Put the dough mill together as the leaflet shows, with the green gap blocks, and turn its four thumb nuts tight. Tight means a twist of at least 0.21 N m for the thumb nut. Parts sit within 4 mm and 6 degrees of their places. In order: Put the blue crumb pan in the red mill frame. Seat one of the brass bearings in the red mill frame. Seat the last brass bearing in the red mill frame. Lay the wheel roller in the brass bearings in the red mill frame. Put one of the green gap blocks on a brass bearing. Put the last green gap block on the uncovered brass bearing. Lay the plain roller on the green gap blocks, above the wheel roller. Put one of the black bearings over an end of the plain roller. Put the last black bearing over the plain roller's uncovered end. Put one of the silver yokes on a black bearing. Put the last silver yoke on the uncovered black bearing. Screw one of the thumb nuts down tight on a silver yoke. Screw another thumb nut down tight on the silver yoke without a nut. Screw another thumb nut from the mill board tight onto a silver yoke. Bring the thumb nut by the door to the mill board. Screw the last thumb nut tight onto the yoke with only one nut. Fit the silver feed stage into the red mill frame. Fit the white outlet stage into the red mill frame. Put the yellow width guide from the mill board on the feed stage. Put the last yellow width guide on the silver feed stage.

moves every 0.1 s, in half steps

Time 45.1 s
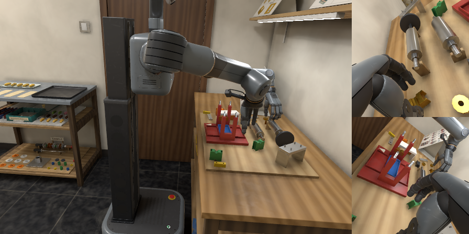C521 R573590461500600500531500595071t517503624i528590625m506590625r483590621e496514394 L641617561499600500480500598042t517482624i526424625m506424625r485423621e553558599

hold
hold
L500500500
L498502500
hold
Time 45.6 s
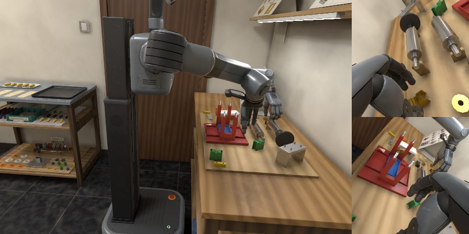C521 R573590461500600500531500595071t517503624i528590625m506590625r483590621e496514394 L640617561500600501480499598042t517482624i526424625m506424625r485423621e553558600

hold
hold
L498512500t500493500i499507500m500506500r500506500
L498524500
